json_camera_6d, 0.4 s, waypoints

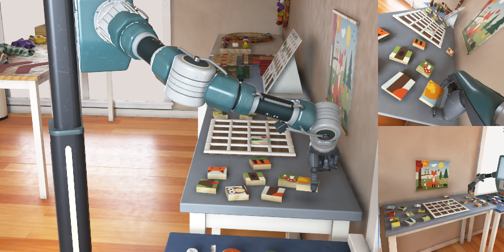R 325 143 1295, 0 95 31, 30 -30 91, 32, tips 15 14 124, 15 78 125, 6 44 63, -10 41 57, -22 41 52. Base. Camera 589, 0 -95 -31
{"arm": {"position": [0.325, 0.143, 1.295], "rotation": [-0.954, -0.095, 0.284, 0.299, -0.299, 0.906], "gripper": 0.032, "thumb": [0.015, 0.014, 0.124], "index": [0.015, 0.078, 0.125], "middle": [0.006, 0.044, 0.063], "ring": [-0.010, 0.041, 0.057], "little": [-0.022, 0.041, 0.052]}, "base": [0.000, 0.000, 0.000]}

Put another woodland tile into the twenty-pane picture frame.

{"arm": {"position": [0.323, 0.096, 1.375], "rotation": [-0.856, -0.142, 0.497, 0.517, -0.266, 0.813], "gripper": 0.017, "thumb": [0.016, 0.025, 0.123], "index": [0.016, 0.068, 0.124], "middle": [0.006, 0.045, 0.063], "ring": [-0.011, 0.043, 0.056], "little": [-0.021, 0.041, 0.052]}, "base": [0.000, 0.000, 0.000]}
